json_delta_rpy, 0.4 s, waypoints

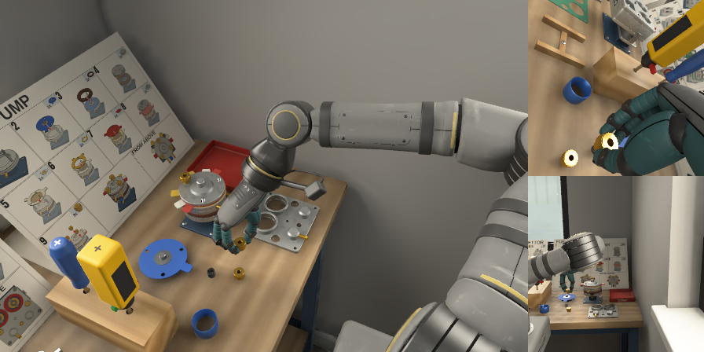R 366 -139 103, 1 0 -100, 57 82 0, 11, tips 13 27 104, 20 51 106, 6 51 105. Base. Camera 143 204 638, 33 -64 -69, -90 -43 -3

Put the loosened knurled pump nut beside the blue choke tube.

{"arm": {"position": {"x": -33.9, "y": 38.0, "z": -66.6}, "rotation": {"roll": 0.7, "pitch": 0.2, "yaw": -10.4}, "grip": 0.00, "thumb": {"thumb_x": 2.3, "thumb_y": 16.7, "thumb_z": -5.7}, "index": {"index_x": -1.8, "index_y": -9.6, "index_z": -3.3}, "middle": {"middle_x": -0.8, "middle_y": -7.3, "middle_z": -3.0}}}
